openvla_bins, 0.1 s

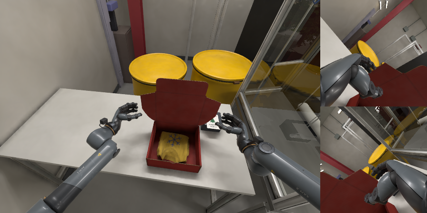R 294 66 668, -73 -42 54, 68 -42 59, 58, tips 17 10 124, 27 84 125, 6 84 125, -16 84 121. L -117 19 709, 92 -24 31, 39 57 -72, 57, tips 17 -10 124, 27 -83 125, 6 -83 125, -16 -84 121. Base. Head 7 46. Camera 769, 0 -70 -72

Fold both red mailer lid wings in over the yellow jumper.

128 128 128 128 128 128 153 128 128 128 128 128 128 128 128 128 128 128 128 129 127 127 131 131 129 152 128 128 128 128 128 128 128 128 128 128 128 128 128 128 128 128 128
